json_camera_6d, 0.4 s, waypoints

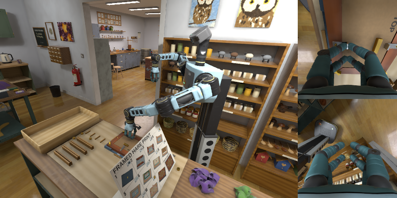R 54 -185 1379, -4 91 42, -43 -40 81, 12, tips 18 -14 131, 19 14 131, -19 14 131, -19 -14 131. L -141 292 1079, -3 91 42, -50 35 -80, 0, tips 19 8 131, 19 -8 131, -19 -6 130, -19 6 130. Base. Camera 787, 4 -91 -42
{"right": {"position": [0.054, -0.185, 1.379], "rotation": [-0.901, 0.151, -0.406, -0.432, -0.396, 0.810], "gripper": 0.012, "thumb": [0.018, -0.014, 0.131], "index": [0.019, 0.014, 0.131], "middle": [-0.019, 0.014, 0.131], "ring": [-0.019, -0.014, 0.131]}, "left": {"position": [-0.141, 0.292, 1.079], "rotation": [0.868, 0.236, -0.438, -0.496, 0.348, -0.795], "gripper": 0.000, "thumb": [0.019, 0.008, 0.131], "index": [0.019, -0.008, 0.131], "middle": [-0.019, -0.006, 0.130], "ring": [-0.019, 0.006, 0.130]}, "base": [0.000, 0.000, 0.000]}

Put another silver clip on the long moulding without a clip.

{"right": {"position": [0.054, -0.185, 1.379], "rotation": [-0.901, 0.152, -0.406, -0.432, -0.397, 0.810], "gripper": 0.012, "thumb": [0.018, -0.014, 0.131], "index": [0.019, 0.014, 0.131], "middle": [-0.019, 0.014, 0.131], "ring": [-0.019, -0.014, 0.131]}, "left": {"position": [-0.141, 0.295, 1.081], "rotation": [0.868, 0.236, -0.437, -0.496, 0.348, -0.796], "gripper": 0.000, "thumb": [0.019, 0.002, 0.129], "index": [0.019, 0.002, 0.127], "middle": [-0.019, 0.002, 0.127], "ring": [-0.019, -0.002, 0.127]}, "base": [0.000, 0.000, 0.000]}
